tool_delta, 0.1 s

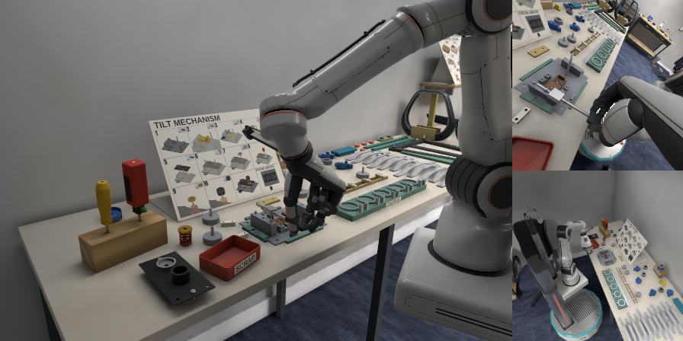R 113 385 777, -11 99 -1, 77 9 63, 26, tips 22 42 176, 34 89 178, 9 89 177, -14 60 80, -31 60 72. Base. Camera 476, 0 31 95, 100 -1 0

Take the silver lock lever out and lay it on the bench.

R475468514506503500485t504536486i497479493m499483493r500500500l501500500 B500500500
